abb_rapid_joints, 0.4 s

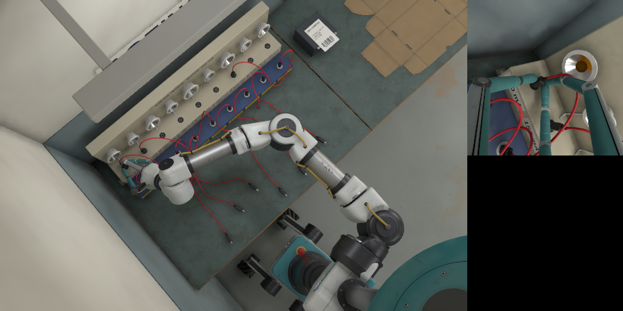R joints 99 11 -88 76 -137 60 -50, 819 141 125, 79 20 -58, 45 -83 33, 11, tips 0 -22 197, 7 3 200, -6 4 200. Torso joints 231. Base. Camera 381 68 1525, 12 -13 -98, -76 -64 0
MoveAbsJ [98.7,11.0,-88.4,76.5,-137.4,60.4,-50.3], vmax, fine, tool0;
g_MoveTo 11.3;
Set_thumb [0.0,-22.2,197.4];
Set_index [6.6,2.7,200.0];
Set_middle [-5.9,3.5,199.7];
Set_torso [230.8];
Set_base [0.0,0.0,0.0];

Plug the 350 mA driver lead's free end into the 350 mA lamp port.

MoveAbsJ [99.7,12.6,-85.8,76.9,-129.8,62.5,-52.6], vmax, fine, tool0;
g_MoveTo 10.9;
Set_thumb [0.0,-20.2,196.4];
Set_index [8.0,-2.1,198.1];
Set_middle [-5.9,3.6,199.0];
